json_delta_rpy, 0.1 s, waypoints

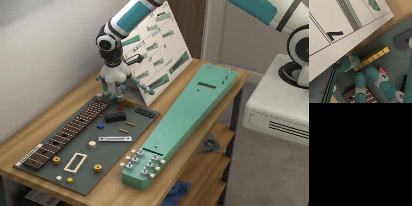R 677 -64 49, -4 -24 -97, 0 97 -24, 17, tips 0 -16 147, 112 -36 130, 10 14 146, -10 14 147, -112 -36 130. Base. Camera -56 1243 976, 35 -77 -54, -90 -44 4

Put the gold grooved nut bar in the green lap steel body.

{"arm": {"position": {"x": 0.1, "y": 0.1, "z": -5.8}, "thumb": {"thumb_x": 0.0, "thumb_y": -0.2, "thumb_z": 0.1}, "index": {"index_x": 1.9, "index_y": -0.7, "index_z": -2.0}, "middle": {"middle_x": -0.1, "middle_y": 0.0, "middle_z": 0.0}, "ring": {"ring_x": -0.4, "ring_y": -0.6, "ring_z": -0.7}, "little": {"little_x": -1.5, "little_y": -0.4, "little_z": -1.5}}, "base": {"forward": -0.7, "left": -0.3, "turn_left": 0.0}}
